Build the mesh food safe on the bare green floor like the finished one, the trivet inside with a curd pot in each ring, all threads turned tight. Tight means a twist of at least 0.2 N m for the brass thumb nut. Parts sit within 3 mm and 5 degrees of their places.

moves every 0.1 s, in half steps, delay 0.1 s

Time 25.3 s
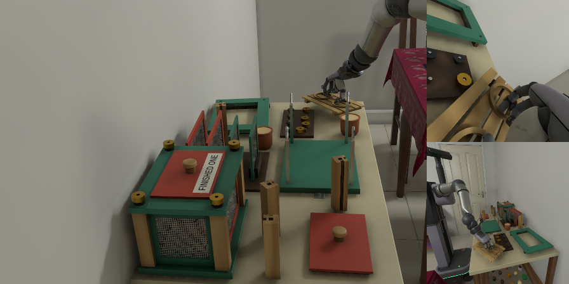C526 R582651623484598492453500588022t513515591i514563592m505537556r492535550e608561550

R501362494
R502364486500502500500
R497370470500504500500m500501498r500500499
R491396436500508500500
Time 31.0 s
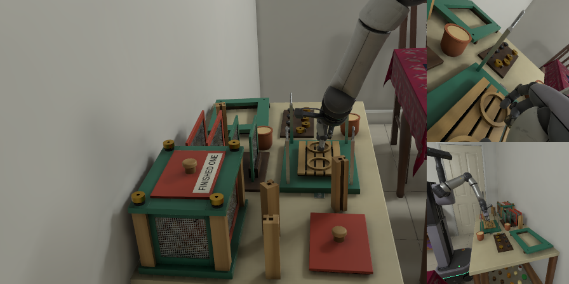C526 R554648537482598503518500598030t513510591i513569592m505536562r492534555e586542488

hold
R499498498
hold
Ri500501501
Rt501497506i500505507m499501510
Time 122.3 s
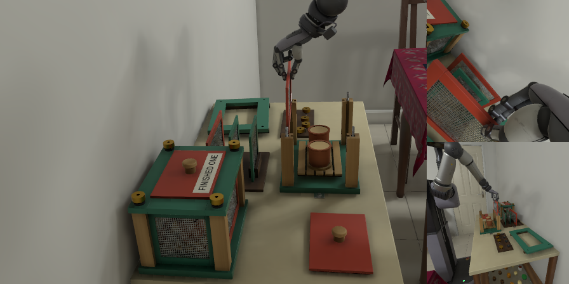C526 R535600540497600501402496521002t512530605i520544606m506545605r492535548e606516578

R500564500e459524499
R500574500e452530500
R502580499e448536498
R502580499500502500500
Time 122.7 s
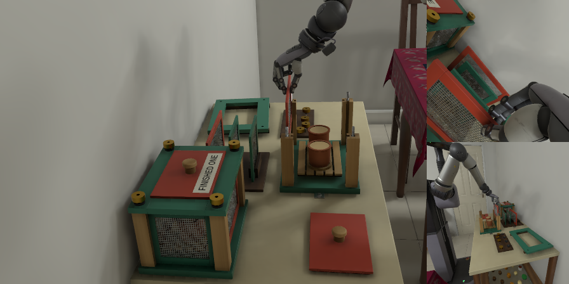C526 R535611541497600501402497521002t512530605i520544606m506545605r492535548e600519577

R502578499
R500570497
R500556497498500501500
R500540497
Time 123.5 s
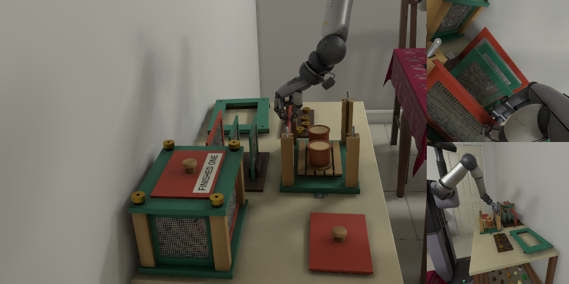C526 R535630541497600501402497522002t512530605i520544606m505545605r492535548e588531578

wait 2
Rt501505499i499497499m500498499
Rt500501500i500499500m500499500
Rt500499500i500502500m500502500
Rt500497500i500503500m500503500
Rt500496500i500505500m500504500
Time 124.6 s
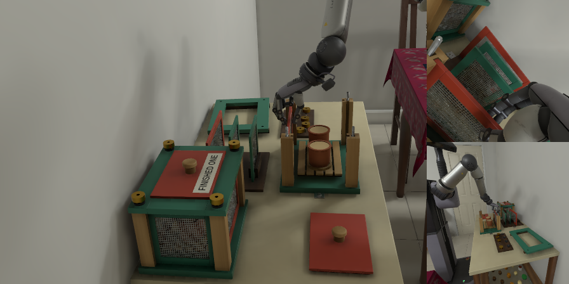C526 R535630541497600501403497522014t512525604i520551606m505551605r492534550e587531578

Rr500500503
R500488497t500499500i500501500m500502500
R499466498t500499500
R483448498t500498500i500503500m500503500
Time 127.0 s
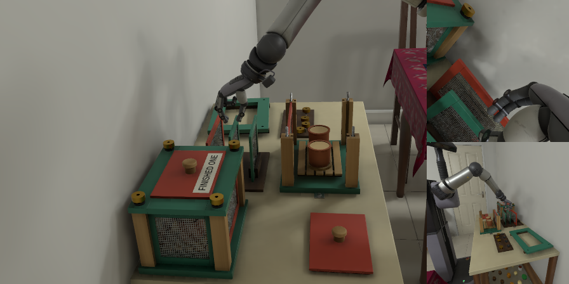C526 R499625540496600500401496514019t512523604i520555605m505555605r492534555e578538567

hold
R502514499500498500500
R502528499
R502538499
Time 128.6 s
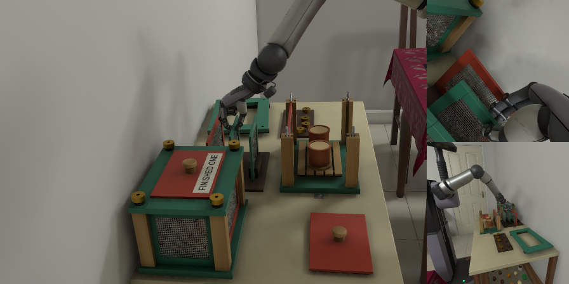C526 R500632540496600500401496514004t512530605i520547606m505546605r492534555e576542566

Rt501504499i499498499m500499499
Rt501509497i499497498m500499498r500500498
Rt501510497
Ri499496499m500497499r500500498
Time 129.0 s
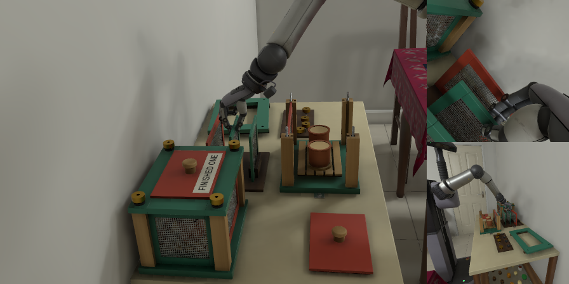C526 R500632540496600500401496514003t513531604i520546606m505546605r492534554e576542566

Ri499495499r500500498
Rr500500498
Ri499495498m499496498r500500498
hold
R502494499r500500498
R502474499e509488508
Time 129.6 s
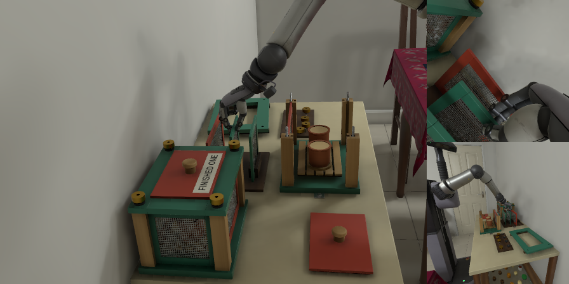C526 R500632540496600500401496514002t513531604i520546606m505546605r492534551e576542566

R502446499e517474512
R502412499r500501499e529458515
R502388499e536448517
R503372498e540448519
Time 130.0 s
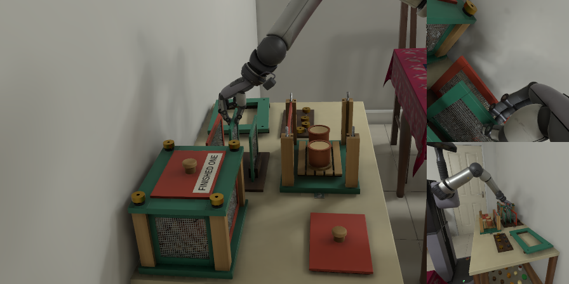C526 R500622540496600500401496514002t513531604i520546606m505546605r492535549e580536568

R505368496500498500500e543452523
R509368493500492500500e544458527
R517374487500484500500e543466530
R530398480500474500500e541474537
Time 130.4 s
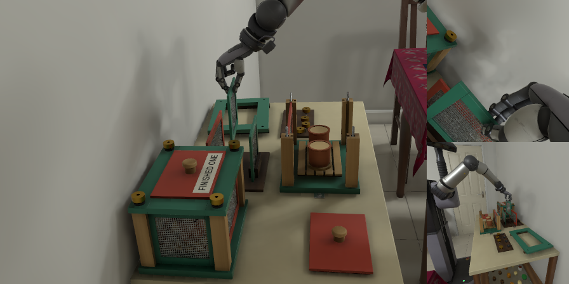C526 R500600539496600500401496511002t513531604i520546606m505546605r492535549e587528572

R543430474502464499500
R548462470502456499500
R550482469502454499500
R550494469499454498500
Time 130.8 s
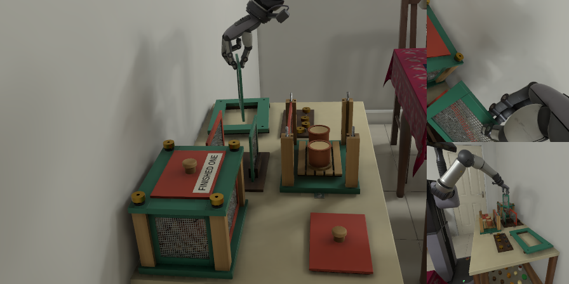C526 R506589536496600500400496493002t513531604i520546606m505546605r492535549e592526577

R551498468499454498500
R551498468499454498500
R551498468500454500500
R551498468500454500500
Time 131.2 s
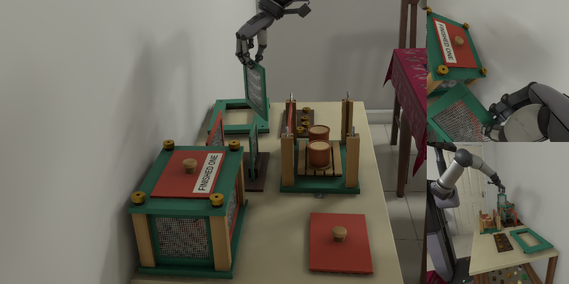C526 R515588531497600499406497466002t513531604i520546606m505546605r492535549e595528584

R551498468500456500500e504530535
R551498468500456500500
R550498469500454500500
R550500469499454498500
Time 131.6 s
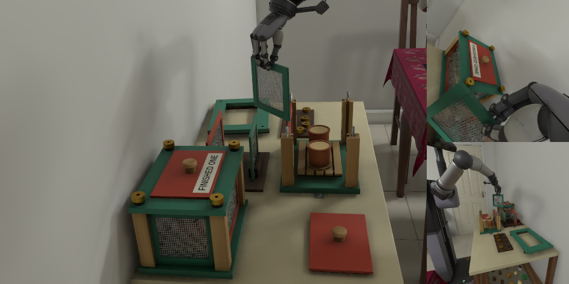C526 R523588525497600498419496442002t513531604i520546606m505546605r492535549e597532590

R551498468499454498500
R551498468500454500500
R551498468500454500500
R551498468500454500500
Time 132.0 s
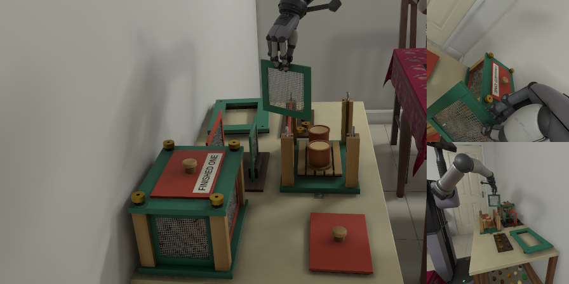C526 R533588519498600497440496420002t513531604i520546606m505546605r492535549e596538595

R551498468500454500500t500508498r500501499
R551498468500454500500
R550498469500456500500
R547500469499458498500
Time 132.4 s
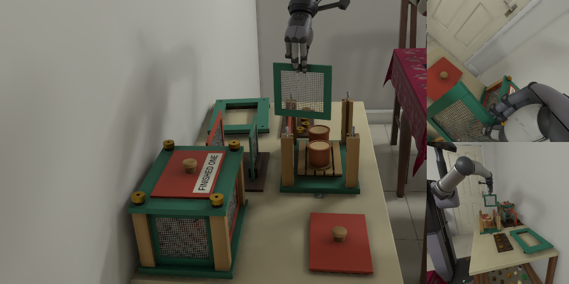C526 R541588515498600497462496408002t512531605i520545606m505546605r492536548e595541595

R540500474499464498500e483522498
R530508480500474500500
R519512488500484500500
R508512494
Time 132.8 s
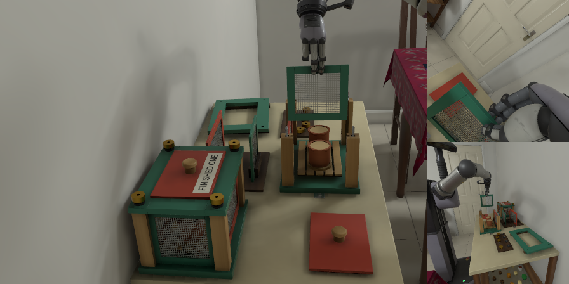C526 R548588510499600496483496402002t512531605i520545606m505546605r492536548e593544595

hold
R500502497
hold
hold
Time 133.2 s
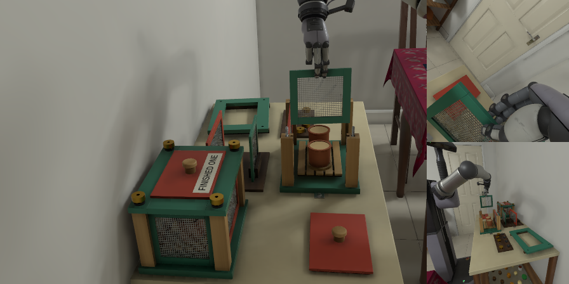C526 R549590510500600496486496401002t512531605i520545606m505546605r492536548e592545595

hold
hold
hold
R500500497
hold
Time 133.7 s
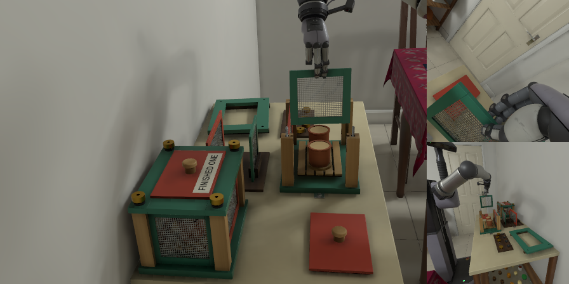C526 R549590510500600496486496401002t512531605i520545606m505546605r492536548e592545595

hold
R502502496503504500500
R502504496503506500500
R501504494503508500500
R501506494503508500500
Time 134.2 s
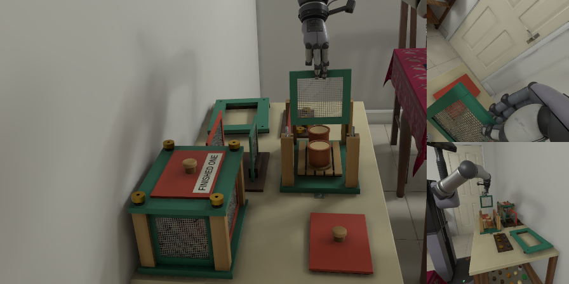C526 R549590510499600497484497401002t512531605i520545606m505546605r492536548e592544595

R500510497
R500514497
R500518497
R503522498
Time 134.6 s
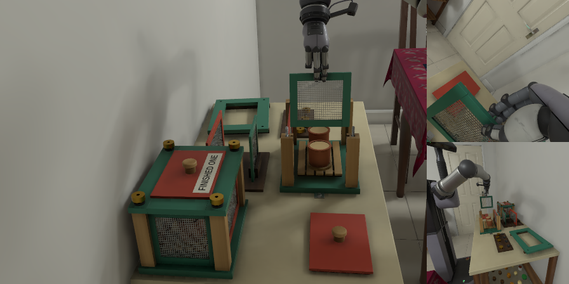C526 R549592509499600498481498402002t512531605i520545606m505546605r492536548e592543595

R503524498
R502524499
R500520497
R500518497
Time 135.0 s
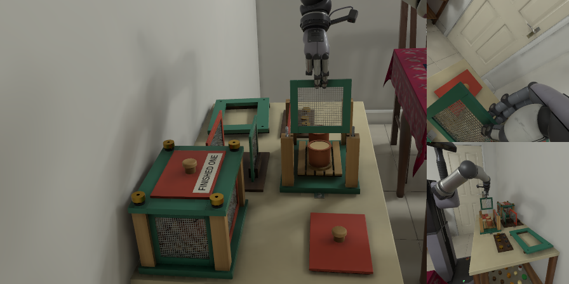C526 R549596509499600498481498402002t512531605i520545606m505546605r492536548e592545595

R500518497
R500518497
hold
hold
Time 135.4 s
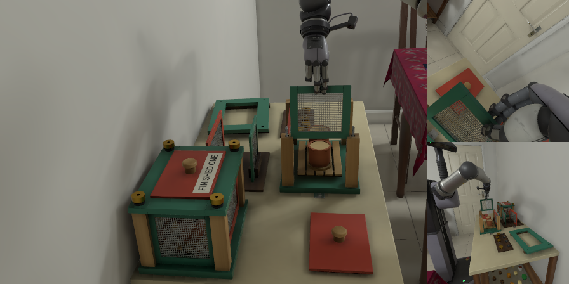C526 R549600509499600498481498402002t512531605i520545606m505546605r492536548e591546595

R502500499
hold
hold
R500520497
R500542497
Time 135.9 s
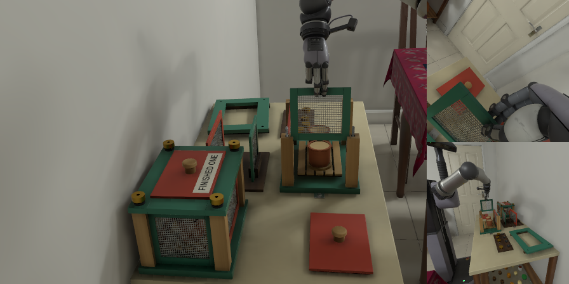C526 R549600510499600498481498402002t512531605i520545606m505546605r492536548e591546595

R500564497e487526500
R500574500e486532501
R500578500500502500500
R502580499
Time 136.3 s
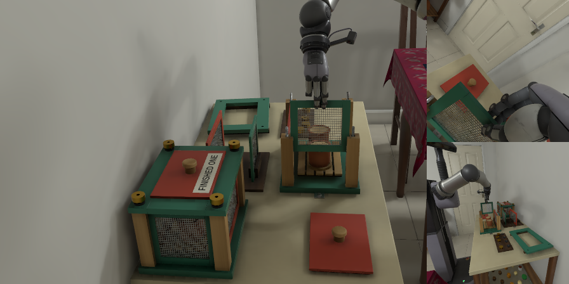C526 R549611510499600498481498402002t512531605i520545606m505546605r492536548e589551595

R503578498
R503572498
R502556499
R500540500
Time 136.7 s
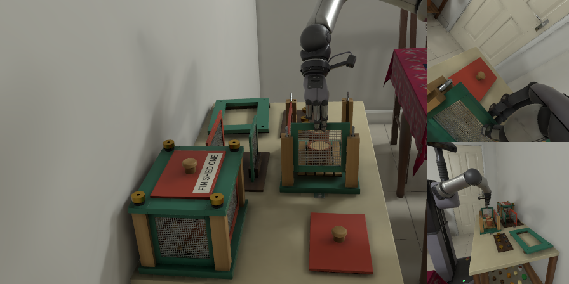C526 R549623510499600498480498402002t512531605i520545606m505546605r492536548e586554593

R500528500
R500520497
R500512497
hold
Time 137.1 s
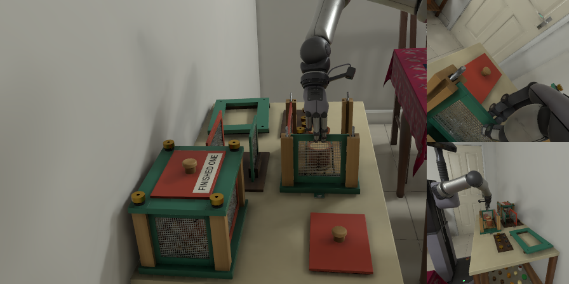C526 R549630510499600498480498402002t512531605i520545605m505546605r492536548e585556592

R502502499
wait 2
Rt502509497i499496499
Rt501507498i499497499m500498499
Rt500502500i500499500m500499500
Rt500499500i500501500m500501500
Rt500498500i500502500m500502500
Rt500497500i500503500m500503500
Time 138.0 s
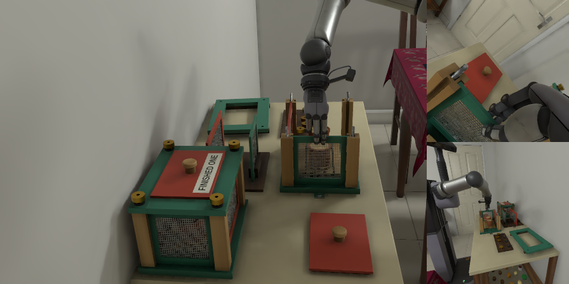C526 R549630510499600498480498402004t512530605i520546606m505546606r492536548e585556592

Rt500496500i500504500m500504500
Ri500505500m500505500r500499503
Rt501498500r500498505
Rm500502500r500498506
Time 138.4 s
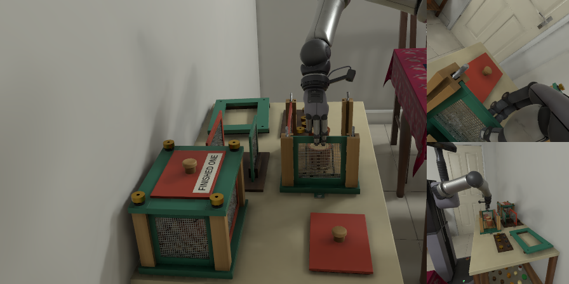C526 R549630510499600498480498402012t512526605i520550606m505551605r492536548e585556592

hold
R500494497i500501500m500501500r500500503
R500472497
R499442498500502500500t500498500i500503500m500502500e515486513
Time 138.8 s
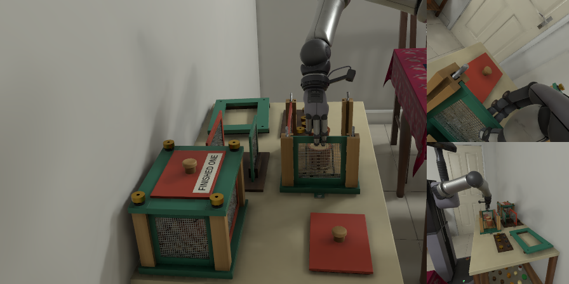C526 R549630510499600498480498402015t513526605i520553606m505553605r492534555e585556592

R488410504500508500500m500502500e524470514
R476394511500518500500t500498500e528458514
R457414520500530500500
R445446527500540500500
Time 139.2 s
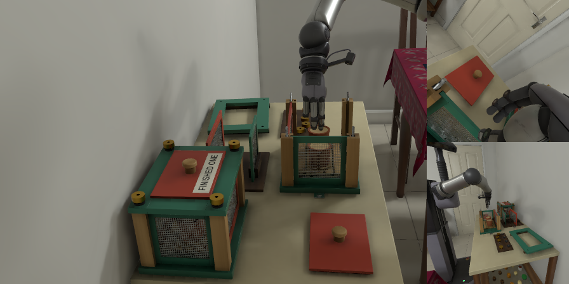C526 R547618511499600498476498403019t512524605i520555606m505555605r492534555e588552594

R434482533502546499500
R432500533500548500500
R432508533500548500500
R432510533501548502500e494476479
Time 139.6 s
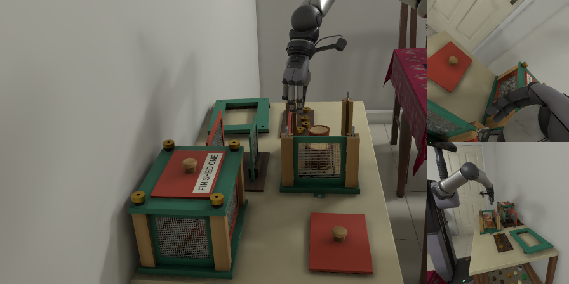C526 R535612517499600498449498414020t512523605i520556606m505555605r492534555e590544593

R432510533501548502500
R432512533501548502500
R432512533500548503500
R433510534500548503500
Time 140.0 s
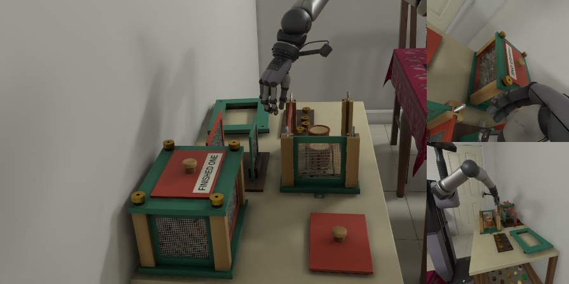C526 R523614523498600499426498432020t512523605i520556606m505555605r492534555e588540588

R433510534501548502500
R433510534501550502500e480486455
R432510533500550503500e477494454
R432510533500550503500e476500456
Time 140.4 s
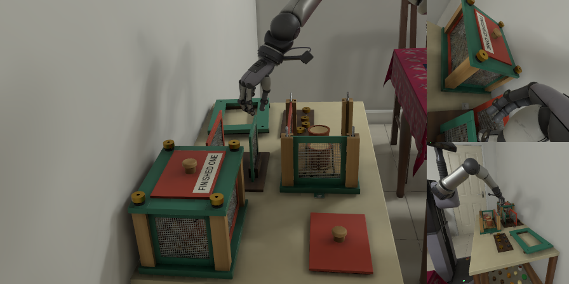C526 R511616530498600500410498456020t512523605i520556606m505555605r492534555e584538580

R432510533498548501500e473504455
R432512533498548501500e470512455
R432512533498548501500e470518455
R433512534501548502500e470526458
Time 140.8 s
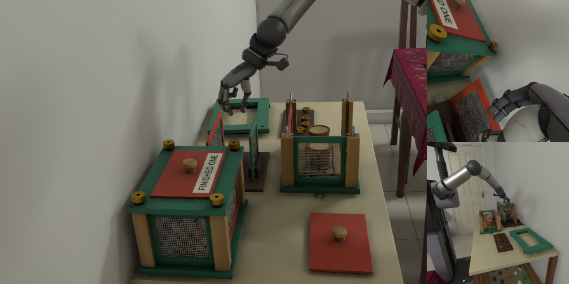C526 R501618535497600499402497481020t512523605i520556606m505555605r492534555e581538574

R438514531501546502500
R445520527500540503500
R463528518500526503500
R483532508
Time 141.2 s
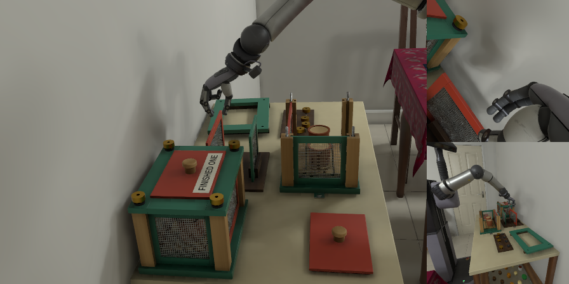C526 R489621541497600500400497508020t512523605i520556606m505555605r492534555e575544567

R496524501501504502500
hold
hold
hold
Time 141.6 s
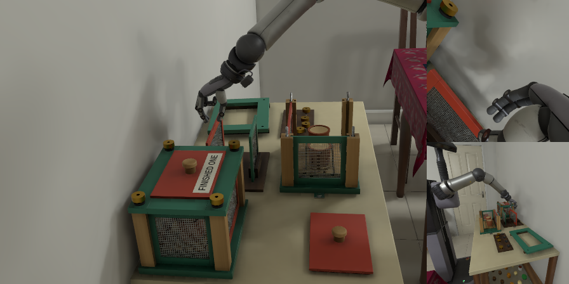C526 R487625542496600500401496514020t512523605i520556606m505555605r492534555e573547565

hold
hold
R503498498
R504498499
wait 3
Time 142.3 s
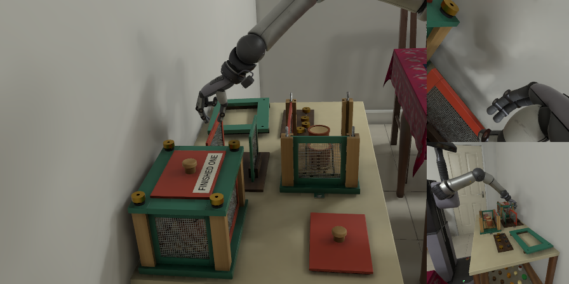C526 R487625542496600500401496514020t512523605i520556606m505555605r492534555e573546565

R502512499
R502528499
R503538498
R500534497
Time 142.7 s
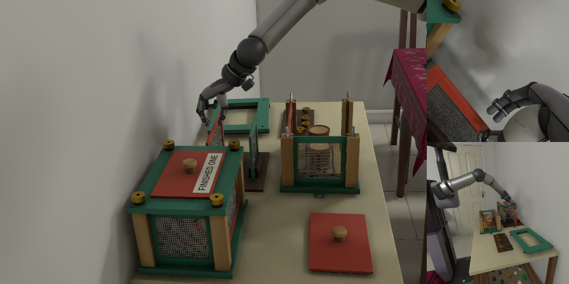C526 R487629542496600501401496514020t512523605i520556606m505555605r492534555e573548564

R500520497
hold
R502502499500500500500
Rt500507500i500494500m500495500
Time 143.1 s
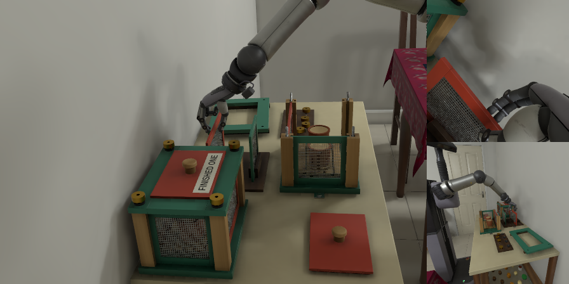C526 R487632542496600500401496514020t512523605i520556606m505555605r492534555e572550563

Ri500493500
Rt500507500i500493500m500494500
Rt500507499i500493499m500494499
Rt500507499i500493499m500494499
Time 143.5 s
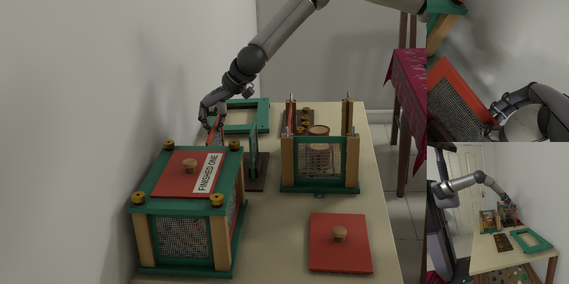C526 R487632542496600500401496514006t512530605i520549606m505549606r492534555e572550563

Rt500501500i499498500m500495500
Rt500504499i499497499m500500499
Rt501509497i498496498m500499499r500500499
Rt501510496m500498498r500500497
Rt501510497i499495499m500496499
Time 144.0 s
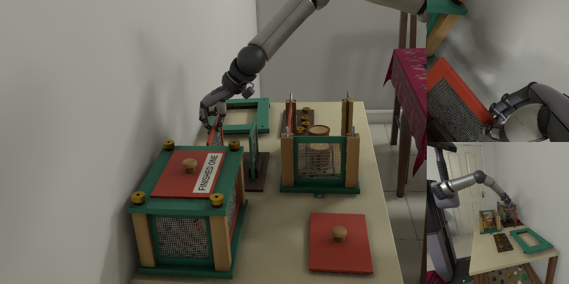C526 R487632542496600500401496514002t512532605i520547606m505547605r492534555e572550563

Ri499494498
Rt501508498r500500498
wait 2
R502472499t501509497r500500498
R502444499
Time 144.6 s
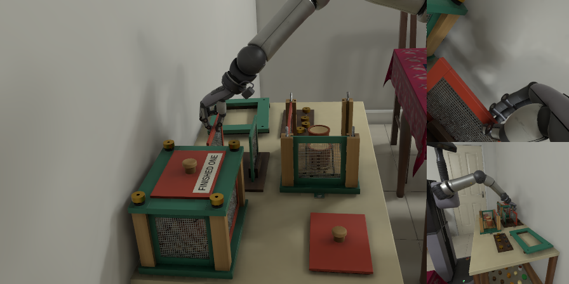C526 R487632542496600500401496514002t512532605i520546606m505546605r492534551e572550563

R502408499e522460521
R503386498r500501499e527454525
R503372498e528452524
R503366498e529452518
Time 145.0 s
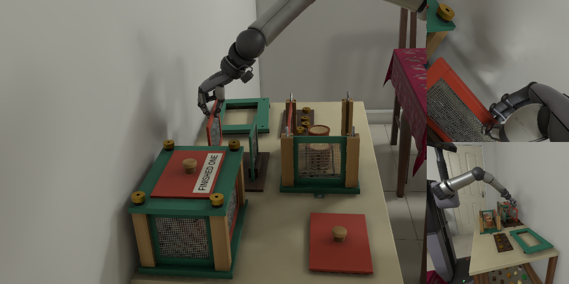C526 R487620542496600500401496514002t512532605i520546606m506546606r492534549e575544566

R503364498e527456512
R502364499e526462508
R503366498e521466501
R503370498e518472497
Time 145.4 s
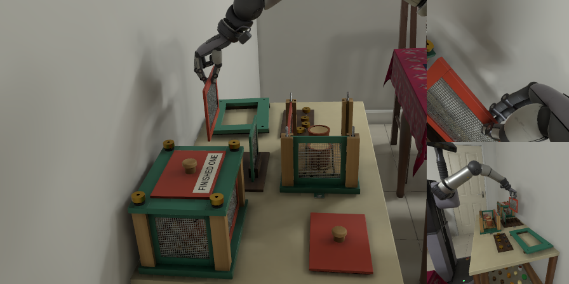C526 R487594542496600500401496514002t512532605i520546606m506546606r492535549e581535569

R503386498i499496499m499496498r499501499
R502410499
R500444497
hold
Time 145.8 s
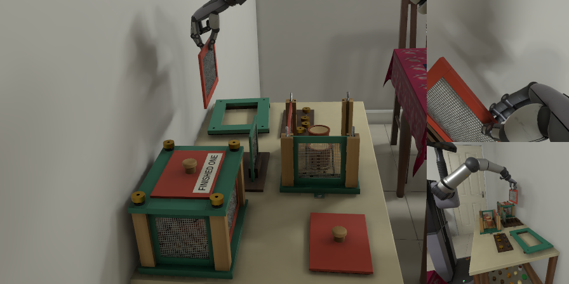C526 R487577542496600500401496514002t512532605i520547606m505546605r491536548e582532568

hold
hold
hold
B497498503
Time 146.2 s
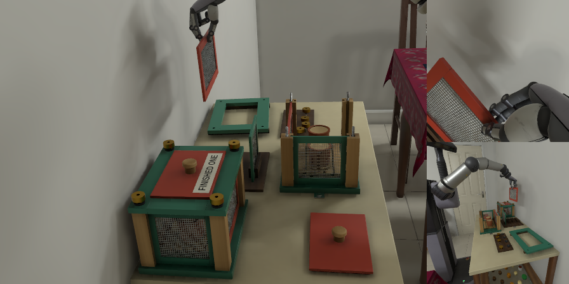C526 R487573542496600500401496514002t512532605i520547606m505546605r491536548e583531567

B488492513
B475483528
R511494501 B463475541
B456470549
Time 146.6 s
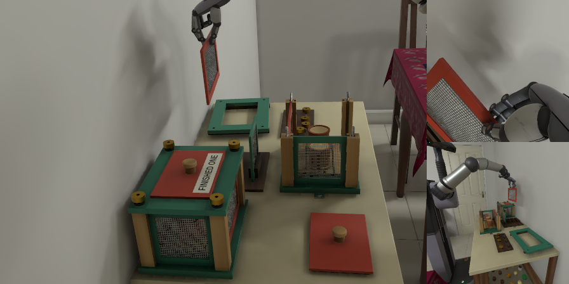C526 R490574537496600500401496510002t512532605i520547606m505546605r491536548e586531567

B453467552
B454467551
B458471546
B467478537
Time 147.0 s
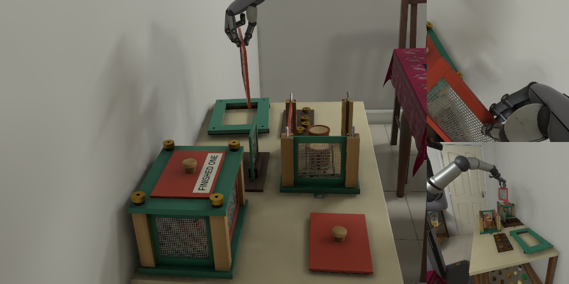C526 R510573525496600500400496495002t512532605i520547606m505546605r491536548e599531567

B479486524
hold
hold
B500500500
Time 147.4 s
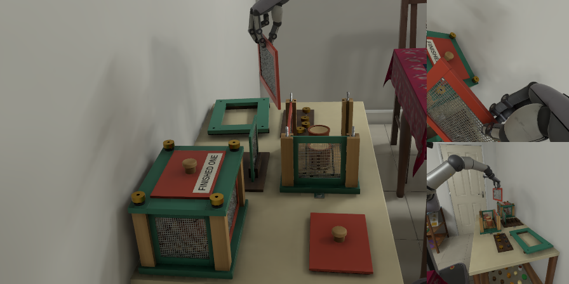C526 R521573520495600499401495487002t512532605i520547606m505546605r491536548e605531568

R500506497
R507514502e501518502
R507530502e500536500
R500550497e500550500
